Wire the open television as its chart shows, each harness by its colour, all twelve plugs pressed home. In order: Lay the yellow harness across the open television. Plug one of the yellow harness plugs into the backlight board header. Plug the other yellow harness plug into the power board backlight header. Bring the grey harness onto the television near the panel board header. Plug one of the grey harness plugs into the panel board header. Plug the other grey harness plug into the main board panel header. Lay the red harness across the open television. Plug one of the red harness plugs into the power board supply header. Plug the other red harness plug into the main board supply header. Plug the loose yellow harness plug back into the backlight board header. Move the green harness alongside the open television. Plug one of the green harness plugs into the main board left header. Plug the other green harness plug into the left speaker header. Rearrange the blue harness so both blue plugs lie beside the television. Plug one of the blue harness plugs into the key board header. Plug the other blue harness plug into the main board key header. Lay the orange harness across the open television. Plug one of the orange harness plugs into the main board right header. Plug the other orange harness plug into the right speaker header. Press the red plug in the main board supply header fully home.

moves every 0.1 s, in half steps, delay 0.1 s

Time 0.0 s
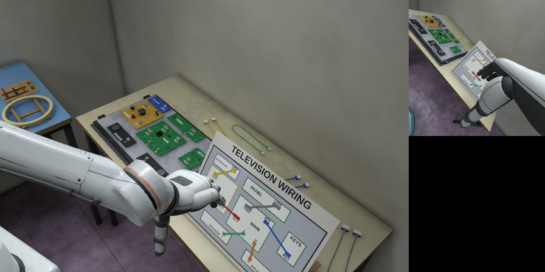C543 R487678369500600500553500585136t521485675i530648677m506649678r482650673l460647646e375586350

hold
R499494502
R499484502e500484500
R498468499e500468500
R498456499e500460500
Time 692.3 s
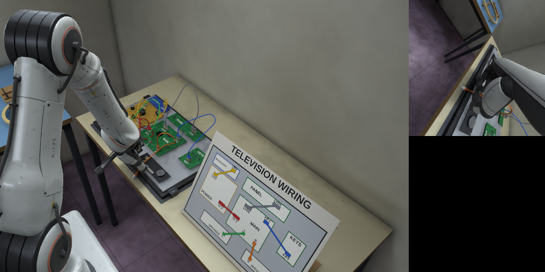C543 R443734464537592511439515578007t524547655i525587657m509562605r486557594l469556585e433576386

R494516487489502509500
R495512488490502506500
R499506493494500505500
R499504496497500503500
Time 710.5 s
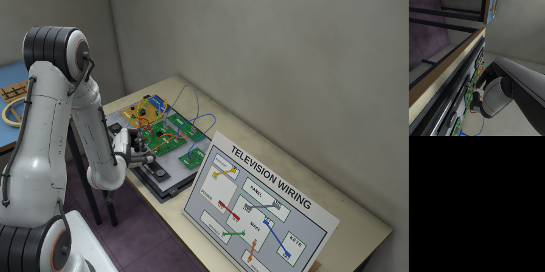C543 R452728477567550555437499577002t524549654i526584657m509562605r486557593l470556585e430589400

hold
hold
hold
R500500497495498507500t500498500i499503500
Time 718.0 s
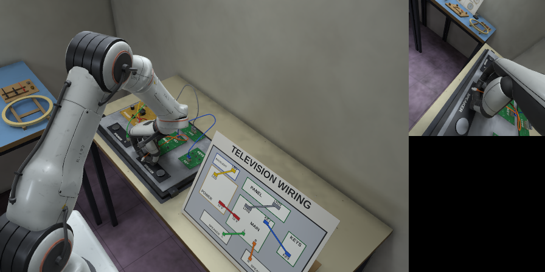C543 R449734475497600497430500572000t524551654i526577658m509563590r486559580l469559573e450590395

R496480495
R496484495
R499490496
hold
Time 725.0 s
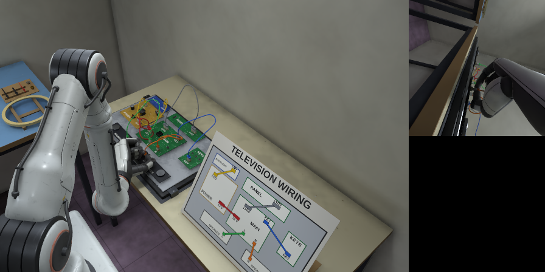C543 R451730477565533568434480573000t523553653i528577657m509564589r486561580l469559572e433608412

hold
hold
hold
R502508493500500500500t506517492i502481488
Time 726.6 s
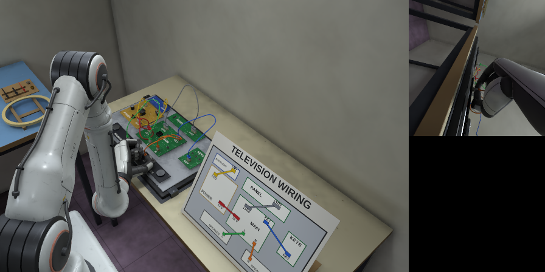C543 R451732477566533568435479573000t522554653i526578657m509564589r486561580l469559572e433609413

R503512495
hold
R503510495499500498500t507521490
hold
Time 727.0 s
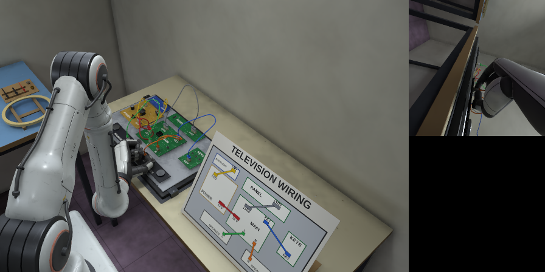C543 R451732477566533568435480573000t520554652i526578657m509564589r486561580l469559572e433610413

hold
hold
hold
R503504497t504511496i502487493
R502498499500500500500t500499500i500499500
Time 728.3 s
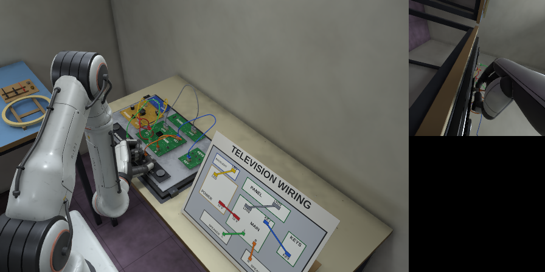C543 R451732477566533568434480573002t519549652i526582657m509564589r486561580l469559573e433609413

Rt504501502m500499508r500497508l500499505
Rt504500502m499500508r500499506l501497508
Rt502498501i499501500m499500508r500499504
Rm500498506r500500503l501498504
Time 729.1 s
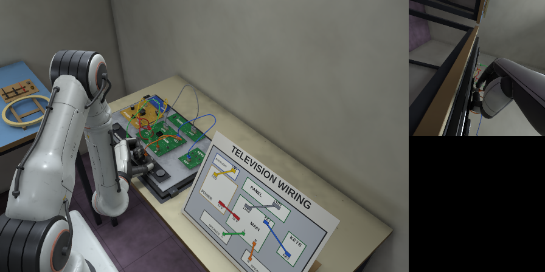C543 R451731478566535566435483574004t524548655i525586657m509562604r486558591l470556583e432604410

R500480497476502502500r500500502
R500484497476504502500
R502486499477504504500
R500490497486502502500
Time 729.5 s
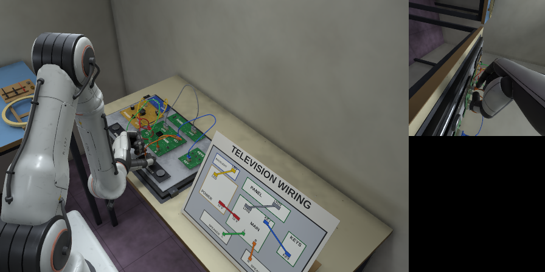C543 R451728477567547557437496577004t524549655i525586656m509561605r486557593l470556584e430591402

R500494497
R500498497498500501500r500500501
hold
hold
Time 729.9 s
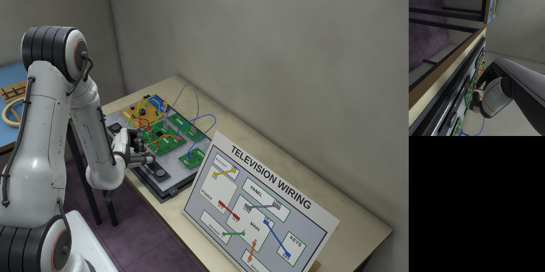C543 R451728477567550555437500578004t524549655i525586656m509561605r486557593l470556584e429589400

hold
R497500497t500505500i501495500
R495500497
Ri501495500
Rt500503500i500495500
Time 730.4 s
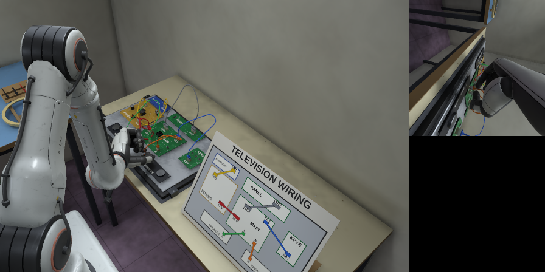C543 R451728477567550555437499578000t524553655i526581657m509561605r486557594l470556584e429589400

Rt500503500i500495500
Rt500503500i500495500
Rt500504500i501495500
Rt500499500i501494499
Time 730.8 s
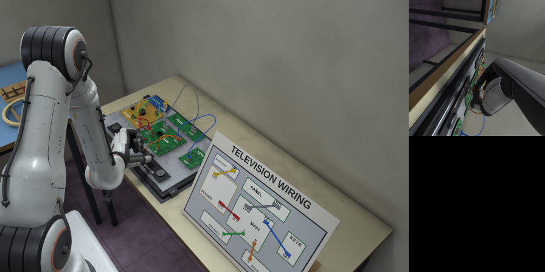C543 R451728477567550555437499578000t524555655i526577657m509561605r486557594l470556584e429589400

Ri501494498
Rt501505497i501495497r500500499
Rt501514494i502489493m500500496r500500496l500500497
Rt502516493i503488492l501500496
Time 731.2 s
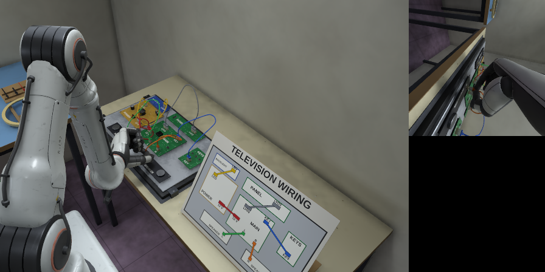C543 R451728477567550555437499578000t525554655i527574657m509561605r486557593l470556584e429589400

Rt502516492i503487491m500500495r500500496
Rt502516491i502485490m500500495r500500496l501501496
Rt502517491i501484490r500500496
Rt503514493i503486492m500500496r500501496l500501497
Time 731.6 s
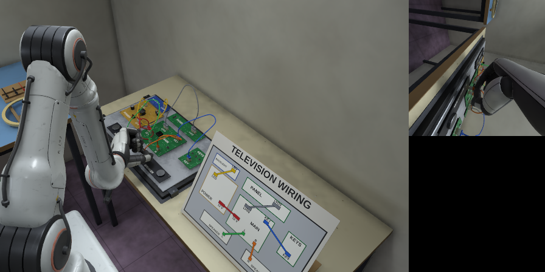C543 R451728477567550555437499578000t524559653i527573656m509562598r486557588l470557579e429589400

Rt504517490i504483489m500500496r500501496l500501497
R503502497501500502500t504520489i504481488m500500496r500501496l500501497
R507504496503500503500m500500496r499501496l500501497
R507508496504500502500m500501496r499501497l500501497
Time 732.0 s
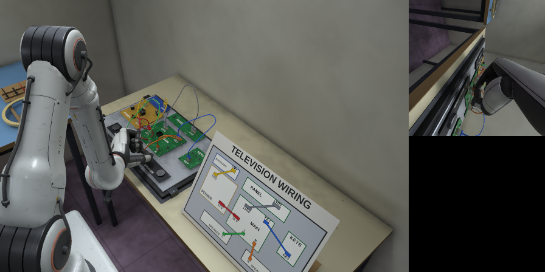C543 R451728477567550555437498578000t524559653i527573656m509562593r486558583l470558575e430590401

R507510496r499502498
R506512495501500502500m500502498r500502498
hold
R503512495r500502499
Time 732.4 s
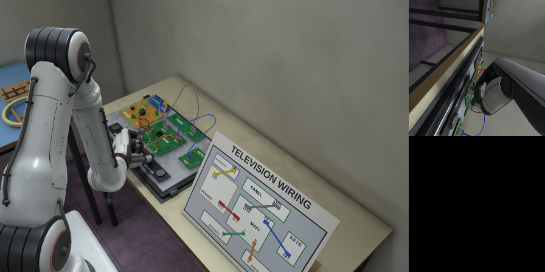C543 R451728477566550557437495577000t524559653i527573656m509563589r486560580l469559573e431591401

hold
hold
hold
R505514493500500500500t504521488i504479486
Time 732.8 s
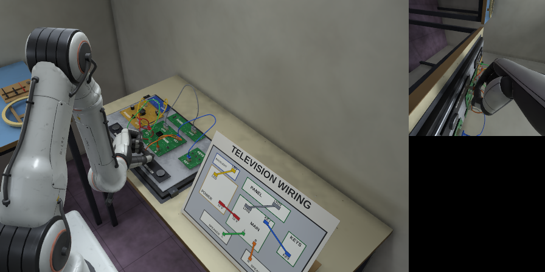C543 R451728477566550556437495577000t524559653i527573656m509564589r486561580l469559572e431591401

R505516493501500502500t505522487
R505518493i505478485
R506518492
hold
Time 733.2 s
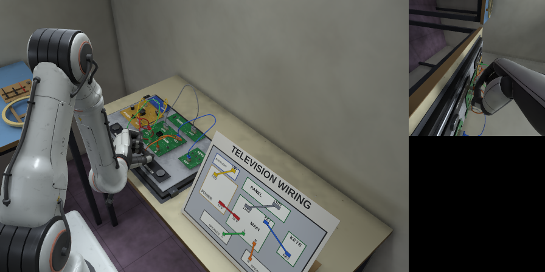C543 R451729477565550557437494577000t524559653i527573656m509564589r486561580l469559572e431592402

Ri505478486
hold
hold
R503506495t504519489i504481488m500500501r500500501l500500501
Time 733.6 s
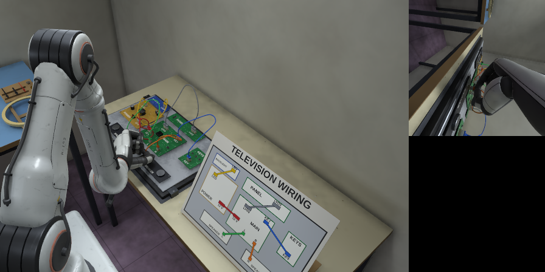C543 R452729477565550557437494577000t524559653i527573656m509564589r486561580l469559572e432592402

R503498497500500500500t502506495i501494494m500500503r500498506l501499502
R502498499t501492501i499509500m499500508r500496512l501497508
R502498499t501487502i498514501m499498509r500498507l501498506
Rt501485503i498515502m500499507l500499504
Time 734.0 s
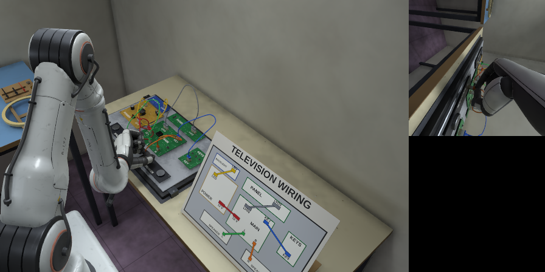C543 R452729477565551557437494577000t524553653i526581655m509563597r486558590l470556579e432591402

R499496498502500499500t500491501r500500503l500500502
R496496495t500498500i500502500m500500503r500500503l500500502
R494494492i500498500m500500503r500500503l500500502
R486490486i500498500m500500503r500499502l500500502
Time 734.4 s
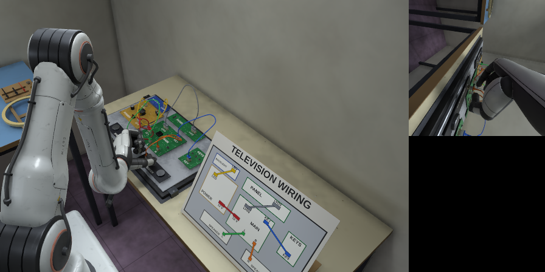C543 R451728476565550557437494577009t524545654i525589656m509562601r486558592l469556581e431591402

R478486480m500500503l501500502
R467478470m500500503l501500502
R462474464
R474482475l500499501
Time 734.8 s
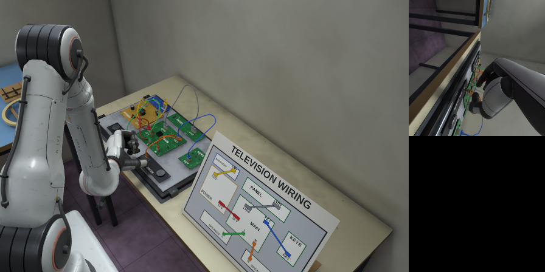C543 R444724471565550557437493577008t525546655i525588657m509562605r486557594l470556584e425587398

hold
hold
hold
hold
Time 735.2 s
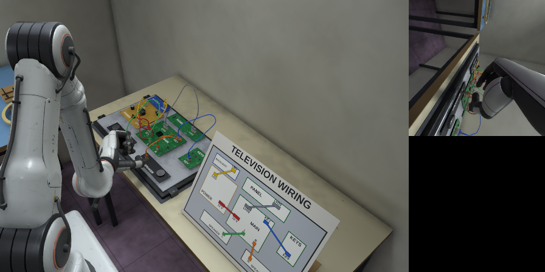C543 R443724470565550557437494577008t525546655i525588657m509562605r486557594l469555584e424586398

hold
Rt505502501i500504502m499500502
Rt534519502i497528511m498503524r500499507l501500502
Rt559543491i500573508m496537563r497513549l500499519
Rt559564472i510599484m497611563r490573576l490531557
Rt530573456i512573476m499649510r489636542l475591552
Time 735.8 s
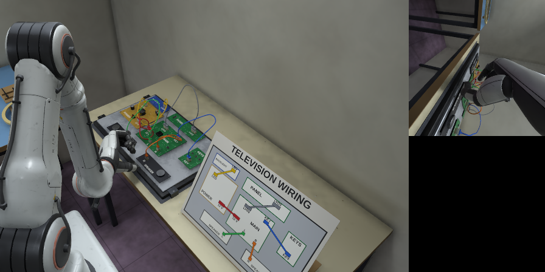C543 R443724470565550557437494577026t585586647i525663665m505604673r483573649l470557612e424586398

Rt491563457i511533481r492623499l474610517
Rt484536475i506513488r499567474l482582479
R500498497t492512490i504505495m500506494r501516488l495532480
Rt498493509i503493507m500471520r502490507l499507494
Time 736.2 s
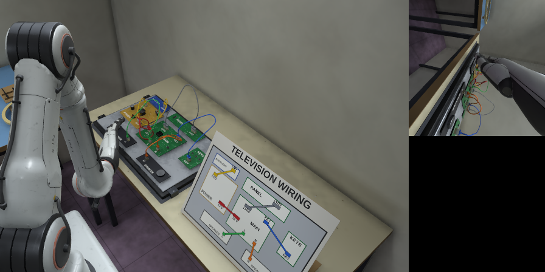C543 R443724470565550557437494577040t582646606i537699642m506715648r475696648l443667628e424586398

Rt491482520i503474522m500392527r505423524l504468520
Rt478474524i503466525m501351474r509367486l517407514
Rt467474518m502386421r509380429l525388466
Rt475483509i501486507m501453425r506442415l519425431
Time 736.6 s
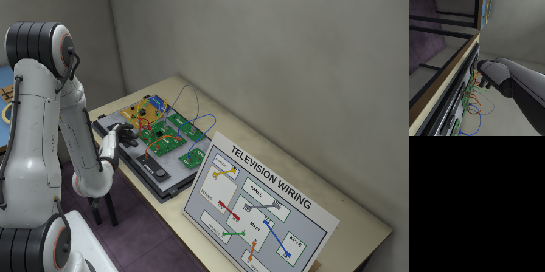C543 R443724470565550557437494578000t559620632i541667667m507561630r485561634l458574636e424586398

Rt488493501i500489505l511479442
Rt498497500m500500490l503501477
Rt500498500m500501494r500500497l501501494
R501494502498498501500r500500499
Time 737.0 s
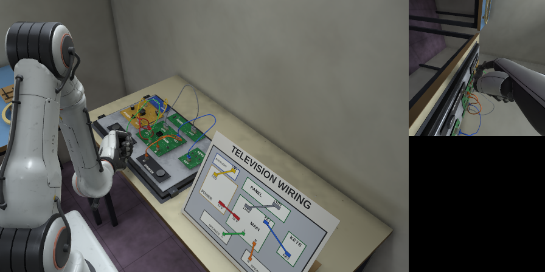C543 R443724470565550557437494577000t547612634i541656672m508556593r486553584l469553578e424586398

R507486505495494504500m500501498l500500499
R513472510491490508500
R519456516486486509500
R521446516485484510500
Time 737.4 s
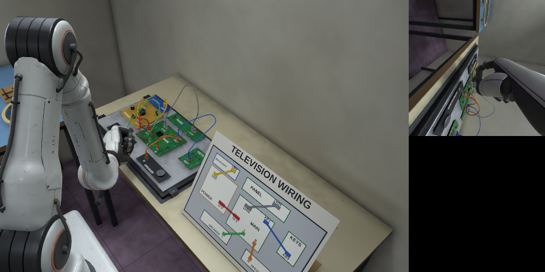C543 R445718472559556558432496573000t547611634i541656672m508557591r486553584l469553577e429579389

R521446516483484511500
R523450515485484510500
R523458515486484509500
R524464519486486509500
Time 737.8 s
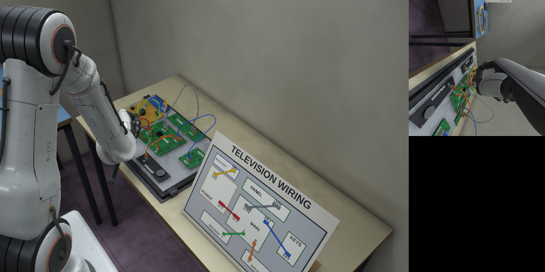C543 R449708476548566558423500564000t547611634i541656672m508557591r486553584l469553577e434570375

R524472522485488507500
R524478522487488506500
R522480523488488508500
R522480523488488508500
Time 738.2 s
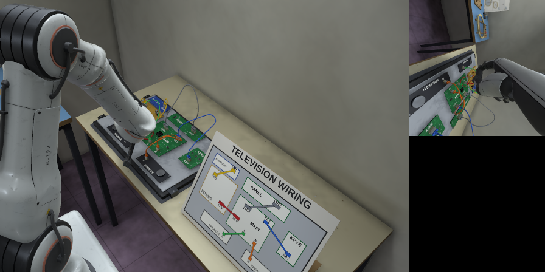C543 R454704480541573555418502557000t547611634i541656672m508557591r486553584l469553577e436569373

R522482523488488508500
R523480527488486508500
R525478529486486509500
R527476532485484510500
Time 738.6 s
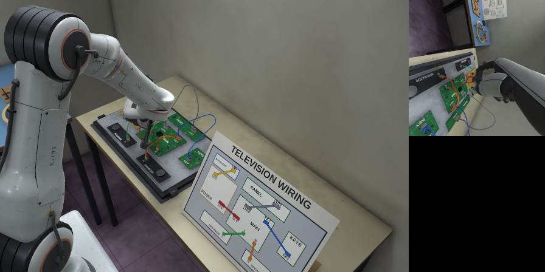C543 R459700487530580551412503548000t547611634i541656672m508557591r486553584l469553577e441571375

R530478535484482509500
R535484538481482508500
R538494541481484508500
R538504541484486509500
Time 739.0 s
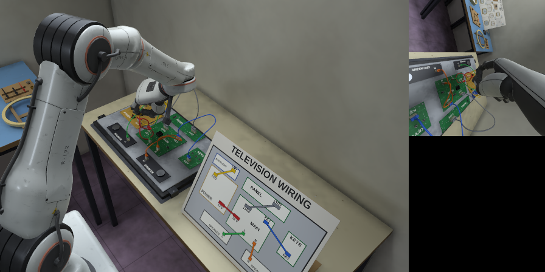C543 R467697496518589543406503535000t547611634i541656672m508557591r486553584l469553577e448579384

R535512544485486507500
R533514542487486506500
R529514538490488506500
R527518532491492505500
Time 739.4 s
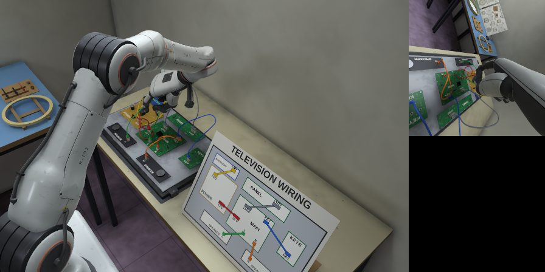C543 R473701505509594534403501524000t547611634i541656672m508557591r486553584l469553577e456595397

R521526524494494502500
R512528514498496501500
R505526506500498500500
R503516500
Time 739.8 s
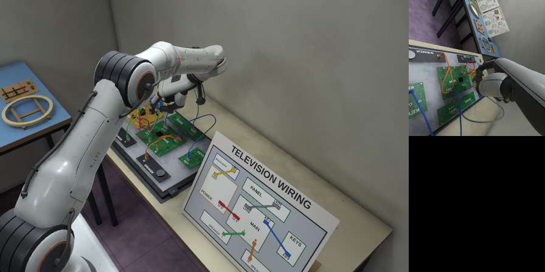C543 R477707508506595530402500520000t547611634i541656672m508557591r486553584l469553577e460606402

R500506500
hold
hold
hold
R493510498
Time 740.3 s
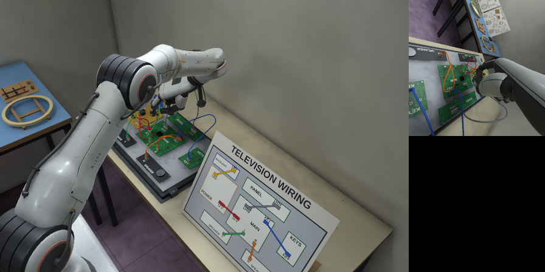C543 R477709509507595530402500520000t547611634i541656672m508557591r486553584l469553577e460607403

R489524496
R492534496
R496536498
R497534500
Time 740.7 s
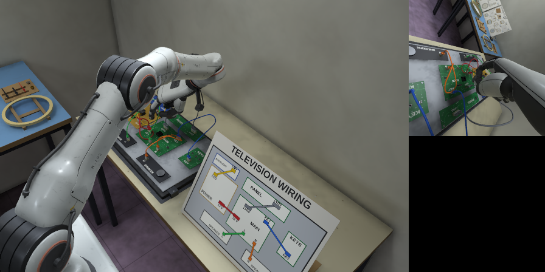C543 R475714509507595530402500520000t547611634i541656672m508557591r486553584l469553577e460610404

R497530500
R494522500
R493518498
R494512500
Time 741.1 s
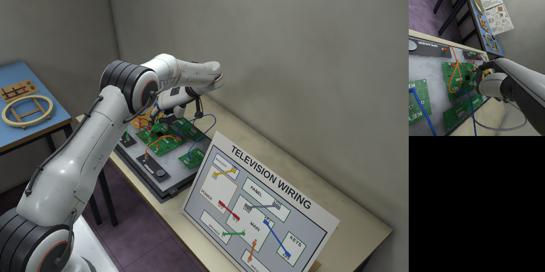C543 R474721509507595530402500520000t547611634i541656672m508557591r486553584l469553577e460613406

R497506497
hold
R500498497
hold
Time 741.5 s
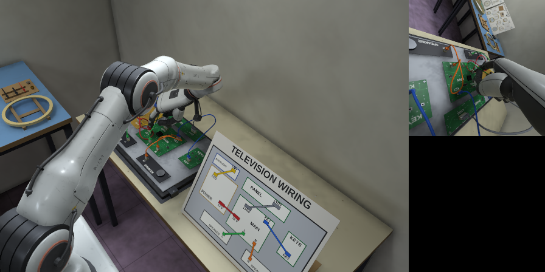C543 R474723509507595530402500520000t547611634i541656672m508557591r486553584l469553577e460613406

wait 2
R497500497
R495502497
R495502497
R497502497
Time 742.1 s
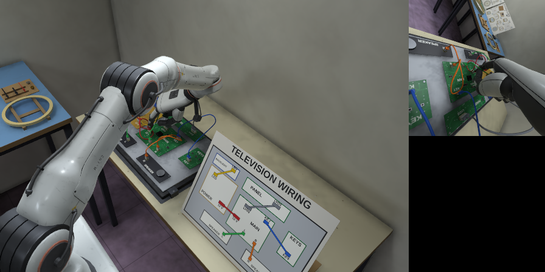C543 R473724509507595530402500520000t547611634i541656672m508557591r486553584l469553577e460613406

hold
R500502497
hold
R500502497
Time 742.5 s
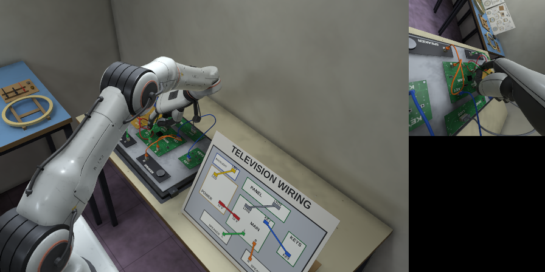C543 R473725509507595530402500520000t547611634i541656672m508557591r486553584l469553577e460614406

hold
R500502497
hold
R500502497
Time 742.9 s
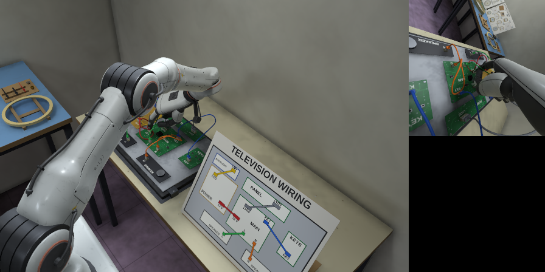C543 R473725509507595530402500520000t547611634i541656672m508557591r486553584l469553577e460614406

R499502498
R499502498
R499504498i499500500
hold
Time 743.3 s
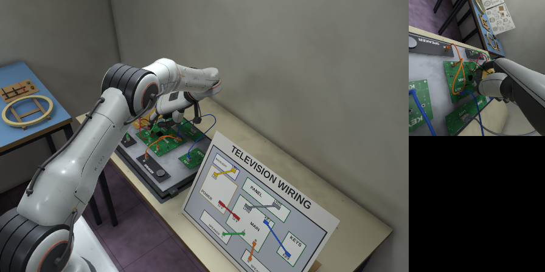C543 R473726509506595530402500520000t547611634i541656672m508557591r486553584l469553577e460615406

R500504497
R499506498
hold
hold
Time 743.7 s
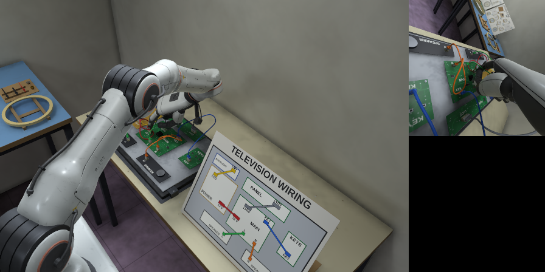C543 R473726509505595530402499520000t547611634i540656672m508557591r486553584l469553577e461616407

R499504498500502497500i501500501
hold
hold
Ri501501500
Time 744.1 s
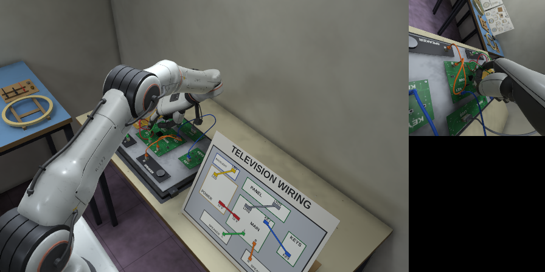C543 R473726509504595531402498520000t547611634i541656673m508557591r486553584l469553577e461616407

Ri501502499
hold
R497506500i500502499
R499506498i500501499
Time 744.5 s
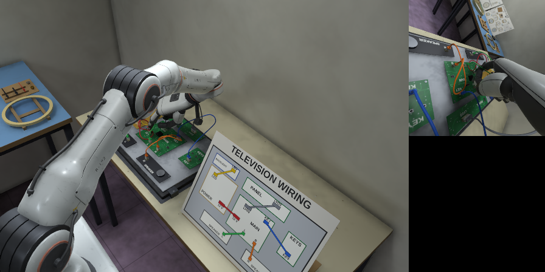C543 R473726509504595531402498520000t547611634i541657672m508557591r486553584l469553577e461616407

R500508500
Ri500499500
R499508498i500498501
R499510498
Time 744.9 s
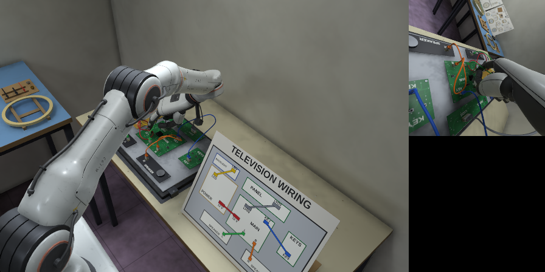C543 R473726509504595531402498520000t547611634i541658671m508557591r486553584l469553577e461616407

Ri499497501
hold
R497510500i500497501
hold
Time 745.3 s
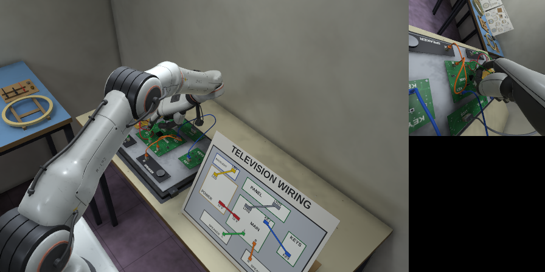C543 R473727509504595531402497520000t547611634i541657671m508557591r486553584l469553577e461617407

Ri500496502
R499508498
R499502498
R497494500
